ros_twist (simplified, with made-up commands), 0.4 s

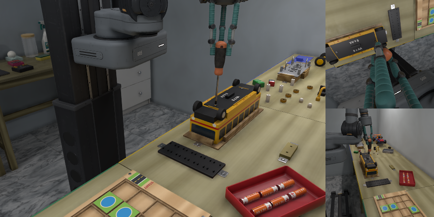R 372 92 279, 7 -19 -98, 30 -93 20, 37. Base. Camera 609 -688 461, -44 79 -42, 87 49 0

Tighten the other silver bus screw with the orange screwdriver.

twist: {linear: {x: 0.024, y: -0.004, z: 0.000}, angular: {x: -0.02, y: -0.01, z: -2.18}}
gripper: {position: 0.000}
cmd_vel: {linear: {x: 0.000, y: 0.000}, angular: {z: 0.000}}
